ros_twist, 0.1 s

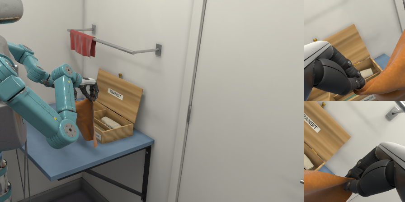R 446 -28 1118, 32 9 -94, 90 27 34, 0, tips 16 40 125, 22 50 125, 4 47 126. L 402 134 1050, 34 -26 -91, -94 -20 -29, 0, tips 12 -46 123, 21 -43 122, 5 -54 126. Base. Camera -52 -1382 1675, 49 80 -36, 87 -49 9

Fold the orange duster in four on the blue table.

right_twist: {linear: {x: 0.022, y: 0.071, z: 0.060}, angular: {x: -0.01, y: -0.10, z: 0.09}}
right_gripper: {position: 0.000}
right_thumb: {thumb_x: 0.000, thumb_y: 0.000, thumb_z: 0.000}
right_index: {index_x: 0.000, index_y: 0.000, index_z: 0.000}
right_middle: {middle_x: 0.000, middle_y: 0.000, middle_z: 0.000}
left_twist: {linear: {x: 0.018, y: 0.016, z: -0.041}, angular: {x: -0.38, y: -0.04, z: -0.08}}
left_gripper: {position: 0.000}
left_thumb: {thumb_x: 0.000, thumb_y: 0.000, thumb_z: 0.000}
left_index: {index_x: 0.000, index_y: 0.000, index_z: 0.000}
left_middle: {middle_x: 0.000, middle_y: 0.000, middle_z: 0.000}
cmd_vel: {linear: {x: 0.000, y: 0.000}, angular: {z: 0.00}}
